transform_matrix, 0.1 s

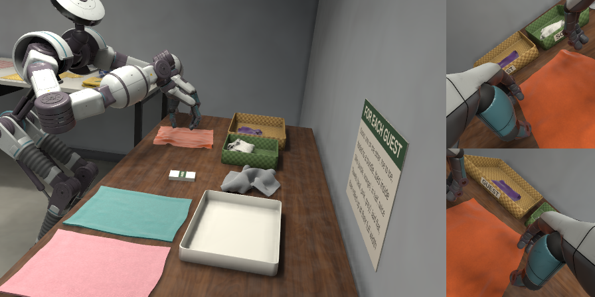R 720 -189 892, 0 0 -100, 96 28 0, 50, tips 21 23 153, 30 93 154, 6 93 154. L 672 27 894, -1 -1 -100, -100 0 1, 50, tips 21 -23 153, 30 -93 155, 6 -93 155. Base. Camera 1087 -1868 1402, -10 94 -33, 99 14 9
right matrix: -0.285 0.959 -0.002 0.720 0.959 0.285 -0.002 -0.189 -0.001 -0.002 -1.000 0.892; gripper: 0.050; thumb: 0.021 0.023 0.153; index: 0.030 0.093 0.154; middle: 0.006 0.093 0.154
left matrix: -0.001 -1.000 -0.007 0.672 -1.000 0.001 -0.007 0.027 0.007 0.007 -1.000 0.894; gripper: 0.050; thumb: 0.021 -0.023 0.153; index: 0.030 -0.093 0.155; middle: 0.006 -0.093 0.155
base: 0.000 0.000 0.000

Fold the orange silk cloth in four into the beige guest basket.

right matrix: -0.226 0.974 -0.007 0.718 0.974 0.226 -0.005 -0.187 -0.003 -0.008 -1.000 0.892; index: 0.030 0.092 0.154
left matrix: 0.112 -0.994 -0.009 0.676 -0.994 -0.112 -0.002 0.032 0.001 0.009 -1.000 0.894; index: 0.030 -0.093 0.154
